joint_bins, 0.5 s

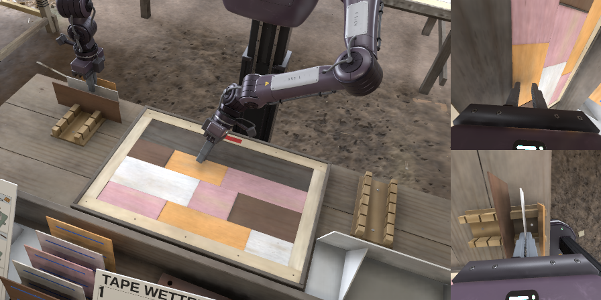R joints 88 93 -122 106 -58 -8 11, 310 -471 79, 0 0 -100, -100 0 0, 2. L joints 68 15 -123 99 -19 -53 53, 408 -56 26, 54 -27 -80, 83 0 56, 23. Torso joints 859. Base. Camera 1226 205 979, -67 -16 -73, -32 94 9

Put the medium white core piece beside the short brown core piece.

128 127 128 127 128 129 128 0 127 127 132 121 125 134 127 55 128 128 128 128
